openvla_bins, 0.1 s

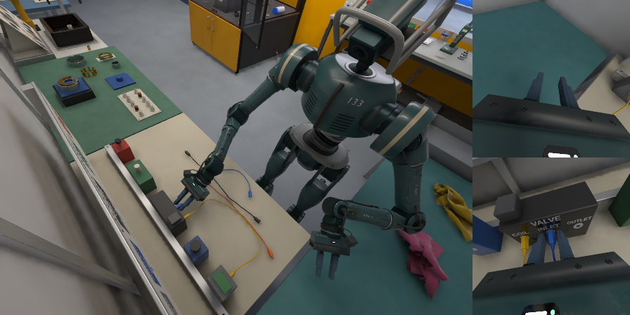R -225 188 837, -67 74 6, -66 -63 41, 24. L 280 366 665, -18 98 -5, -98 -18 2, 31. Base. Camera 855, 10 -61 -79

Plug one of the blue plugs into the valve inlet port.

128 128 128 128 128 128 73 128 128 128 128 128 128 71 128 128 128
